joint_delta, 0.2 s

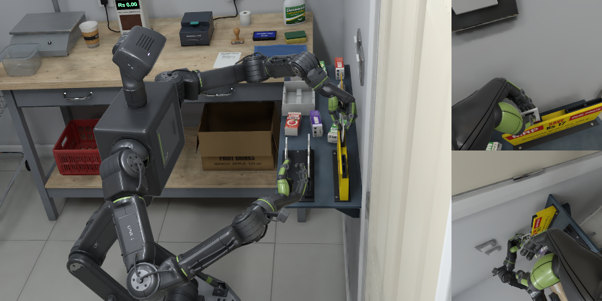R joints 33 51 -22 107 124 -42 96, 501 -142 207, 5 84 54, 62 40 -68, 27, tips 15 26 125, 24 68 126, 7 67 126, -10 40 66, -21 39 59. L joints 82 40 -60 91 63 -75 65, 612 149 147, 10 -42 -90, -98 -18 -2, 3, tips 15 -37 124, 24 -54 125, 6 -55 125, -10 -42 56, -22 -42 51. Torso joints 411. Base. Camera 707 -1403 1188, -24 78 -58, 97 22 -10

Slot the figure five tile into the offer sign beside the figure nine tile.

R500500500501500500500501t500500500i500500500m500500500r500500500l501500500 L515495506494508485496519t500510500i500489500m500489500r500502502l500502503
